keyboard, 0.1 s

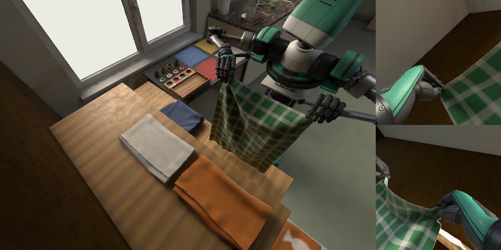R 140 458 541, -12 42 -90, -6 -91 -42, 0, tips 16 52 123, 22 63 126, 3 45 125, -13 47 121, -28 49 109. L 357 435 325, -73 0 -68, 14 98 -16, 0, tips 13 -49 122, 22 -52 126, 2 -51 127, -12 -47 122, -28 -49 109. Base. Camera 949, -5 81 58, 100 6 0

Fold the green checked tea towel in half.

-
